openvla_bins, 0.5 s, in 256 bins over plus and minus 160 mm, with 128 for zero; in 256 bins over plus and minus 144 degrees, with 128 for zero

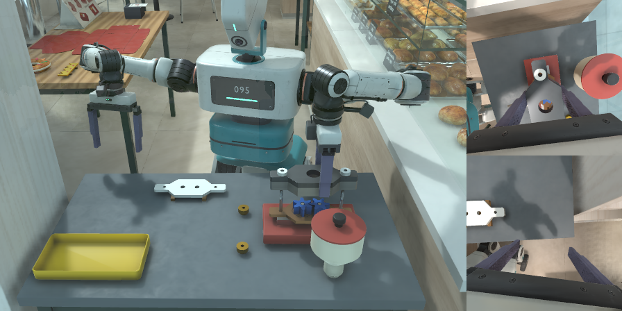R -354 -31 1402, -1 92 40, -97 -10 21, 128. L 215 62 1110, 3 85 52, -5 52 -85, 80. Base. Camera 788, -3 -85 -52

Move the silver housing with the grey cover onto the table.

128 128 128 128 128 128 255 107 119 196 128 128 128 134 128 128 128
